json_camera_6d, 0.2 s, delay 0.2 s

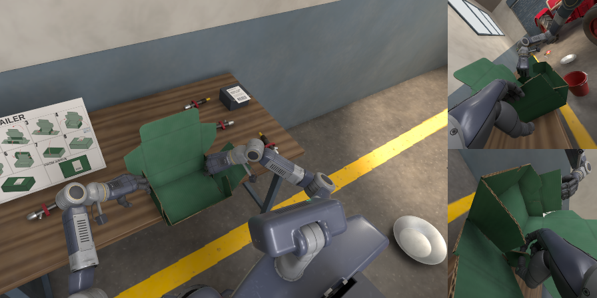R -59 82 1295, -39 14 91, -85 32 -41, 0, tips 19 37 106, 22 51 108, 6 45 62, -10 43 56, -22 41 51. L -295 167 1077, 21 45 87, -76 63 -15, 59, tips 15 -10 124, 21 -84 125, 4 -84 125, -12 -85 122, -28 -87 109. Base. Camera 1085, 9 -65 -75
{"right": {"position": [-0.059, 0.082, 1.295], "rotation": [0.344, 0.939, 0.007, -0.854, 0.315, -0.415], "gripper": 0.000, "thumb": [0.019, 0.037, 0.106], "index": [0.022, 0.051, 0.108], "middle": [0.006, 0.045, 0.062], "ring": [-0.010, 0.043, 0.056], "little": [-0.022, 0.041, 0.051]}, "left": {"position": [-0.295, 0.167, 1.077], "rotation": [0.611, 0.634, -0.475, -0.764, 0.628, -0.146], "gripper": 0.059, "thumb": [0.015, -0.010, 0.124], "index": [0.021, -0.084, 0.125], "middle": [0.004, -0.084, 0.125], "ring": [-0.012, -0.085, 0.122], "little": [-0.028, -0.087, 0.109]}, "base": [0.000, 0.000, 0.000]}

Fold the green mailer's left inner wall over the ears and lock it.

{"right": {"position": [-0.057, 0.094, 1.300], "rotation": [0.320, 0.944, 0.081, -0.851, 0.324, -0.414], "gripper": 0.000, "thumb": [0.020, 0.045, 0.102], "index": [0.021, 0.043, 0.103], "middle": [0.006, 0.045, 0.062], "ring": [-0.010, 0.043, 0.056], "little": [-0.021, 0.041, 0.052]}, "left": {"position": [-0.270, 0.154, 1.090], "rotation": [0.574, 0.652, -0.495, -0.782, 0.617, -0.093], "gripper": 0.059, "thumb": [0.015, -0.010, 0.124], "index": [0.021, -0.085, 0.125], "middle": [0.004, -0.085, 0.125], "ring": [-0.012, -0.085, 0.122], "little": [-0.027, -0.087, 0.109]}, "base": [0.000, 0.000, 0.000]}
